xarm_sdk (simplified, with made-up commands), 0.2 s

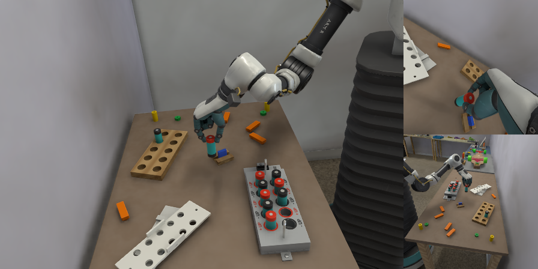R 445 -475 153, -1 0 -100, 30 -95 0, 10, tips 15 29 124, 15 64 125, 6 45 62, -10 43 56, -22 42 51. Base. Camera 1097 -84 667, -70 -45 -55, -48 87 -10
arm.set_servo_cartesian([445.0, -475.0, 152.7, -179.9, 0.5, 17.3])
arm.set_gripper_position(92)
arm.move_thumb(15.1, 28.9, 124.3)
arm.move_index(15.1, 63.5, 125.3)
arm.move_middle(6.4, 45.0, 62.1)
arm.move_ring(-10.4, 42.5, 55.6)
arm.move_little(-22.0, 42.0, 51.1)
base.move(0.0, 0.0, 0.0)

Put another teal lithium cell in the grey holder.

arm.set_servo_cartesian([464.3, -422.4, 156.0, -180.0, 0.0, 27.3])
arm.set_gripper_position(0)
arm.move_thumb(16.2, 43.3, 120.3)
arm.move_index(17.3, 49.8, 121.0)
arm.move_middle(6.4, 45.1, 62.2)
arm.move_ring(-10.6, 42.8, 55.3)
arm.move_little(-21.5, 41.9, 51.1)
base.move(0.0, 0.1, 0.0)
